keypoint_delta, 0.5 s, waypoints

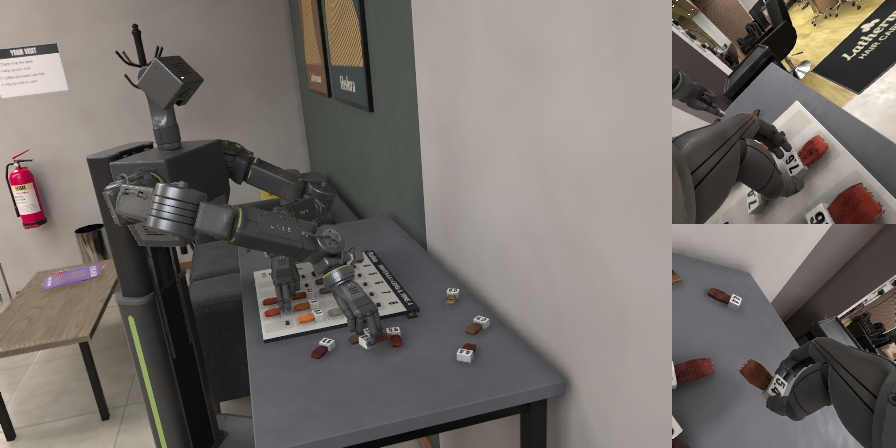R -2 551 937, 0 100 -1, 57 -1 -82, 23, tips 13 20 104, 19 56 105, 5 55 105, -8 36 47, -18 35 43. L -194 577 1178, 0 100 0, -18 0 98, 32, tips 13 -15 104, 18 -60 106, 4 -59 105, -9 -36 47, -18 -35 43. Base. Camera 602, -4 31 95, 99 11 0

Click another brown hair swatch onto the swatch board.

R462500597498500472502500527t502524493i499489497m499487495r500500500l501499501 L547474575492500519510500480t500510500i501488499m502487500r500502507l501502505 B500500500
